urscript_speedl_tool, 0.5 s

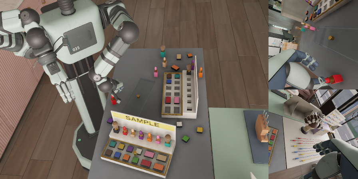R -312 671 656, 0 100 0, 53 0 -85, 81, tips 13 -10 103, 18 89 104, 3 90 105, -11 90 102. L -199 1011 943, -27 94 19, -58 0 -82, 25, tips 13 -20 104, 19 -58 105, 5 -58 105, -8 -34 55. Base. Camera 1120, -8 72 69, 99 10 0

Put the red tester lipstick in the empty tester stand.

speedl(in_tool([0.000, 0.000, 0.000, 0.00, 0.00, 0.00]), a=5) # right
rq_move(0) # right
set_thumb([0.000, 0.000, 0.000]) # right
set_index([0.000, 0.000, 0.000]) # right
set_middle([0.000, 0.000, 0.000]) # right
set_ring([0.000, 0.000, 0.000]) # right
speedl(in_tool([-0.053, -0.003, 0.042, -0.06, -0.08, -0.16]), a=5) # left
rq_move(174) # left
set_thumb([0.000, 0.000, 0.000]) # left
set_index([0.000, 0.000, 0.000]) # left
set_middle([0.000, 0.000, 0.000]) # left
set_ring([0.000, 0.000, 0.000]) # left
set_base([0.000, 0.000, 0.000])
